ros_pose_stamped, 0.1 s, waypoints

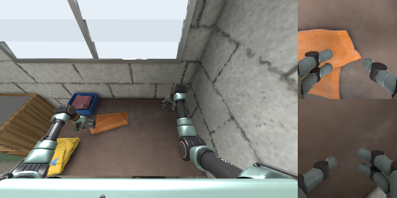R 578 -136 118, 10 17 -98, 70 69 19, 29, tips 0 -24 146, 12 23 147, -12 23 147. L 451 454 52, 2 -13 -99, -17 98 -13, 44, tips 0 31 145, 12 -29 146, -12 -30 147. Base. Head 0 50. Camera 131 2 768, 64 0 -77, 0 -100 0
right_pose: {position: {x: 0.5778, y: -0.1362, z: 0.1176}, orientation: {x: 0.380, y: 0.920, z: 0.099, w: 0.014}}
right_gripper: {position: 0.0295}
right_thumb: {thumb_x: 0.0000, thumb_y: -0.0237, thumb_z: 0.1456}
right_index: {index_x: 0.0115, index_y: 0.0229, index_z: 0.1468}
right_middle: {middle_x: -0.0115, middle_y: 0.0227, middle_z: 0.1465}
left_pose: {position: {x: 0.4507, y: 0.4541, z: 0.0518}, orientation: {x: -0.086, y: 0.994, z: -0.066, w: 0.005}}
left_gripper: {position: 0.0438}
left_thumb: {thumb_x: 0.0000, thumb_y: 0.0312, thumb_z: 0.1451}
left_index: {index_x: 0.0115, index_y: -0.0294, index_z: 0.1464}
left_middle: {middle_x: -0.0115, middle_y: -0.0299, middle_z: 0.1468}
base: {forward: 0.0000, left: 0.0000, turn_left: 0.000}
head: {pan: 0.001, tilt: 0.874}

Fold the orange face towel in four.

right_pose: {position: {x: 0.5782, y: -0.1365, z: 0.1173}, orientation: {x: 0.380, y: 0.920, z: 0.099, w: 0.014}}
right_gripper: {position: 0.0296}
right_thumb: {thumb_x: 0.0000, thumb_y: -0.0238, thumb_z: 0.1455}
right_index: {index_x: 0.0115, index_y: 0.0230, index_z: 0.1467}
right_middle: {middle_x: -0.0115, middle_y: 0.0233, middle_z: 0.1465}
left_pose: {position: {x: 0.4507, y: 0.4561, z: 0.0238}, orientation: {x: -0.035, y: 0.997, z: -0.068, w: 0.001}}
left_gripper: {position: 0.0437}
left_thumb: {thumb_x: 0.0000, thumb_y: 0.0313, thumb_z: 0.1451}
left_index: {index_x: 0.0115, index_y: -0.0295, index_z: 0.1463}
left_middle: {middle_x: -0.0115, middle_y: -0.0301, middle_z: 0.1467}
base: {forward: 0.0000, left: 0.0009, turn_left: 0.000}
head: {pan: 0.001, tilt: 0.857}
